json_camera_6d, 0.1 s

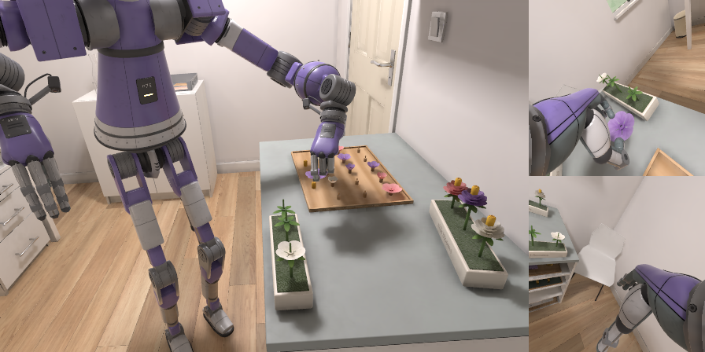R -360 29 566, 6 88 47, 61 34 -72, 96, tips 15 -12 123, 21 106 124, 4 106 125, -13 107 122. L 144 2 846, 7 88 47, 38 -46 81, 25, tips 16 -19 106, 17 -74 107, 7 -45 66, -10 -42 59. Base. Camera 542, -6 -88 -47
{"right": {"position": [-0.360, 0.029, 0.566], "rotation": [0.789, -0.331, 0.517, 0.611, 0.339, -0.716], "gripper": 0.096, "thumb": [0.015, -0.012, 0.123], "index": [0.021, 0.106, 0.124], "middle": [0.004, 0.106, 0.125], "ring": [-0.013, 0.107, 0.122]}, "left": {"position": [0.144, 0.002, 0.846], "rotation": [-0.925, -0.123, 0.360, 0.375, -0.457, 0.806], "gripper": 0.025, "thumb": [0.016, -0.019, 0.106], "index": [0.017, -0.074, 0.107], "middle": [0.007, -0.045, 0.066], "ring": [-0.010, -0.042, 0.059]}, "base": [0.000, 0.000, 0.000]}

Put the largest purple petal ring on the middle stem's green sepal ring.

{"right": {"position": [-0.359, 0.029, 0.566], "rotation": [0.789, -0.332, 0.516, 0.611, 0.338, -0.716], "gripper": 0.096, "thumb": [0.015, -0.012, 0.123], "index": [0.021, 0.106, 0.124], "middle": [0.004, 0.106, 0.125], "ring": [-0.013, 0.107, 0.122]}, "left": {"position": [0.118, 0.019, 0.800], "rotation": [-0.860, -0.189, 0.474, 0.506, -0.435, 0.745], "gripper": 0.010, "thumb": [0.017, -0.022, 0.106], "index": [0.017, -0.071, 0.106], "middle": [0.007, -0.045, 0.066], "ring": [-0.010, -0.041, 0.059]}, "base": [0.000, 0.000, 0.000]}
